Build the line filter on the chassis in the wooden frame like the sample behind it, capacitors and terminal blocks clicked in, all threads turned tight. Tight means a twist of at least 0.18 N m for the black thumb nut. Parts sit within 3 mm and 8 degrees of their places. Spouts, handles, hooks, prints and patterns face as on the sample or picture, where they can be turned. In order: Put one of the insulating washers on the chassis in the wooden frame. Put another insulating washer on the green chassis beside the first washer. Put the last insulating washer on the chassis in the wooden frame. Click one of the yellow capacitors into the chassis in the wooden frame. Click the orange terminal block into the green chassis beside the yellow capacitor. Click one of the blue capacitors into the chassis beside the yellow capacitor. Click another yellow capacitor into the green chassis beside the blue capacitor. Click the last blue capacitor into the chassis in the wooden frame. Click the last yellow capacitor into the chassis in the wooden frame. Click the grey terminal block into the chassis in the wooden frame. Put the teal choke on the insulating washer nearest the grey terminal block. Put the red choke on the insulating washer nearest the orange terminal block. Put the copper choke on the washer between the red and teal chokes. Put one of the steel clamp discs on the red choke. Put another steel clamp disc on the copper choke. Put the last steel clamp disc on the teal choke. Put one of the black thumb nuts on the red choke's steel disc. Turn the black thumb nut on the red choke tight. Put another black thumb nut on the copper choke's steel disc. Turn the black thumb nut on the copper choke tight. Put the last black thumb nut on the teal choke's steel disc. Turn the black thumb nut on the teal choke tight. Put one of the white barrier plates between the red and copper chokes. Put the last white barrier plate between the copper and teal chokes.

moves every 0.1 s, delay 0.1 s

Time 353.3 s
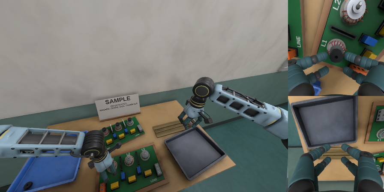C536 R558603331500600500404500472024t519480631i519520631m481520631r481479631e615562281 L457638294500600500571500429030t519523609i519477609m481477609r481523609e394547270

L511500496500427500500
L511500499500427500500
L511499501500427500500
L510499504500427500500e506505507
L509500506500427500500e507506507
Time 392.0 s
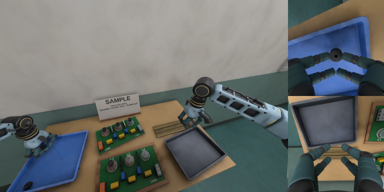C536 R558603331500600500404500472024t519480631i519520631m481520631r481479631e615562281 L366638318500600500507500600020t519518608i519482609m481491604r481509604e377556246

L557479495500479500500e499488495
L560488494499478499500e501491501
L562495494499478499500e503493507
L562498494499478499500
L562500494500478499500
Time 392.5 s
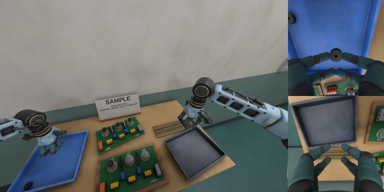C536 R558604331500600500404500472024t519480631i519520631m481520631r481479631e615563281 L390630316499600500477499597020t519518608i519482609m481491604r481509604e376551244

L563500495500477499500
L563500494500477499500
L562500495500478499500t500495498i500509495m500500501r500500501
L562500494500478499500e516493529
L562500494500478499500
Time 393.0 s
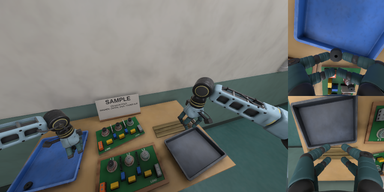C536 R558604331500600500404500472024t519480631i519520631m481520631r481479631e615562281 L417630314499600501446499584020t519518608i519482609m481491604r481509604e380549252

L562500494500477499500
L562500494500477499500
L562500494500478499500
L562500493500478499500e532496535
L562499494500478498500e534497533
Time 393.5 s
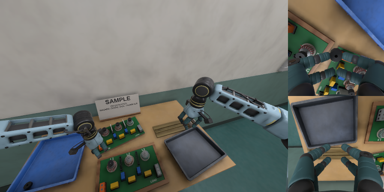C536 R558603331500600500404500472024t519480631i519520631m481520631r481479631e615562281 L444630312499600500420499561020t519518609i519482609m481491605r481509605e390547266

L561500494500478498500e538497532
L560500494500478499500e542500531
L557503494500479499500
L550506495500482499500
L538509496500486499500
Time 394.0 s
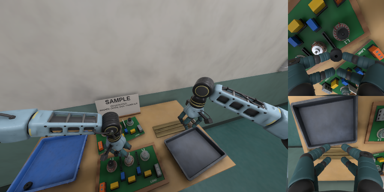C536 R558604331500600500404500472024t519480631i519520631m481520631r481479631e614562281 L471630309499600500405499531020t519518609i519482609m481491605r481509605e407546280

L525509497500491499500
L512506498
L504503499501498499500
hold
hold
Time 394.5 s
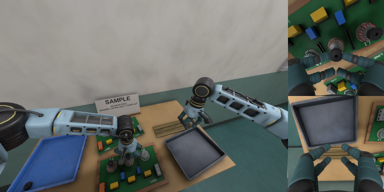C536 R558604331500600500404500472024t519480631i519520631m481520631r481479631e614562281 L482633308500600500402500517020t519518609i519482609m481491605r481509605e416548285

hold
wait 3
L498500498
hold
hold
L499499499
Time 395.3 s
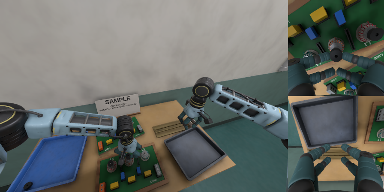C536 R558604331500600500404500472024t519480631i519520631m481520631r481479631e614562281 L482634308500600500401500517020t519518609i519482609m481491605r481509605e415548285

hold
hold
L498501499500492500500
L497503499500486500500
L497505499500487500500
L498506499
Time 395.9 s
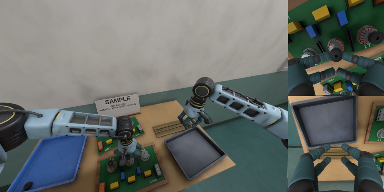C536 R558604331500600500404500472024t519480631i519520631m481520631r481479631e614562281 L481634308500600500400500507020t519518609i519482609m481491605r481509605e415548285

L499506499
L500506499
hold
hold
hold
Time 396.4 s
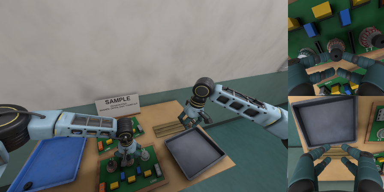C536 R558604331500600500404500472024t519480631i519520631m481520631r481479631e614562281 L481637308500600500400500504020t519518609i519482609m481491605r481509605e415550285

hold
L503499498500525500500i500509494m500501499r500500499
L507499496500549500500
L509500494500567500500
L508500492500571500500
L506499490500573500500e506499502
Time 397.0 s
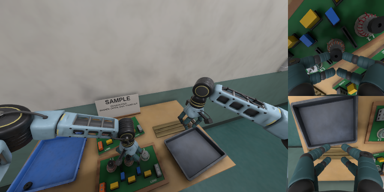C536 R558604331500600500404500472024t519480631i519520631m481520631r481479631e614562281 L483637307500600500412500548020t519518609i519482609m481492604r481509604e417550285

L504499489500573500500
L502500488500573500500
L500500488500572500500
L497500488500572500500
L495499489500572500500
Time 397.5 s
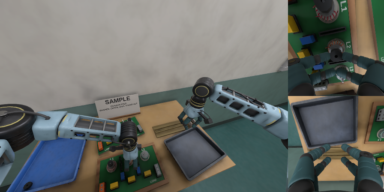C536 R558604331500600500404500472024t519480631i519520631m481520631r481479631e614562281 L485637303500600500505500600020t519518609i519482609m481492604r481509604e418550286

L492499490500573500500e493496497
L490500492500573500500e491495496
L489500494500573500500e491497496
L488500496500573500500e492498496
L488499499499572500500
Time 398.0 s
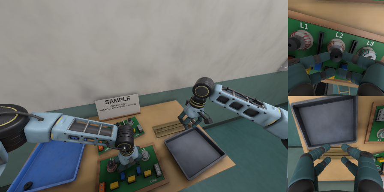C536 R558604331500600500404500472024t519480631i519520631m481520631r481479631e614562281 L482637299500600501592500540020t519518609i519482609m481492604r481509604e415549285

L488500501499572500500
L489500504500572500500
L490500506500573500500
L491500508500573500500e497498498
L493500509500573500500
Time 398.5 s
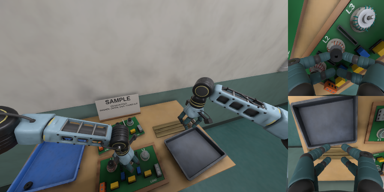C536 R558604331500600500404500472024t519480631i519520631m481520631r481479631e615562281 L478637300500600500576500435020t519518609i519482609m481492604r481509604e411549283

L496499510500573500500
L499499511500573500500
L501500510500573500500
L504500510501572500500e508501504
L506500508501572500500t500494497
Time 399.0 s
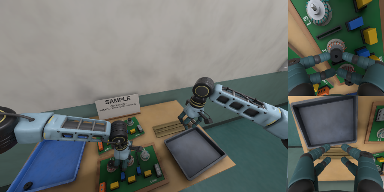C536 R558604331500600500404500472024t519480631i519520631m481520631r481479631e615562281 L476637305500600500475500403020t519518609i519482608m481492604r481509604e411549283

L507500507501568500500t500496498i500507496
L505500504500548500500t500499499i500502499
L503499501500525500500t500501500i500499500m500499500r500501500
Lt500503500i500497500m500497500r500503500
Lt500505500i500495500m500494500r500505500
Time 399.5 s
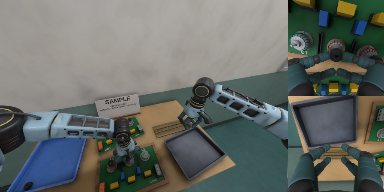C536 R558604331500600500404500472024t519480631i519520631m481520631r481479631e614562281 L479637308500600500411500455021t519519609i519482609m481492604r481509604e413550284

L499500499t500506500i500494500m500489502r500511502
Lt500503500i500497500m500489504r500511504
Lt500499500m500491504
Lt500498500r500505503
Lt500499500
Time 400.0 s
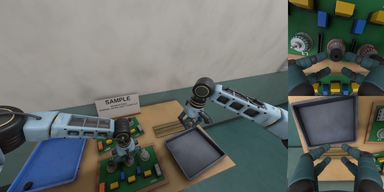C536 R558604331500600500404500472024t519480631i519520631m481520631r481479631e614562281 L479637308500600500410500457032t519524609i519476609m481480607r481520607e413550284

hold
hold
L496501496500475500500
L493502494500450500500r500501500
L492502491500433500500m500499500e494498497
L493501489500428500500e495496497
